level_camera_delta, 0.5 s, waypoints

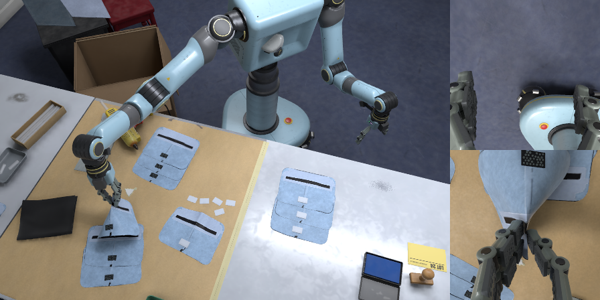R -407 1095 544, 8 97 -25, -99 5 -12, 3. L 558 1368 956, 0 100 0, -90 0 -44, 104. Camera 1931, -4 83 55, 100 5 0

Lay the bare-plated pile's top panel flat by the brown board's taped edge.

R516494509500500499503 L500500500
